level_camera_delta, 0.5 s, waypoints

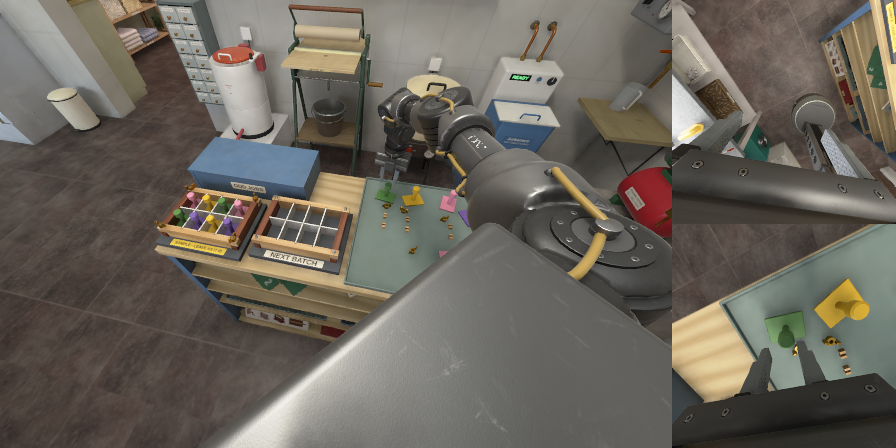R 191 643 693, -1 100 0, 92 0 -38, 36. L -603 247 -64, 0 100 0, 81 0 59, 110. Base. Head -36 53. Camera 1606, 0 80 60, 100 0 0

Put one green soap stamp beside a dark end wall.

R506503503500501499500 L499500500 B500500500
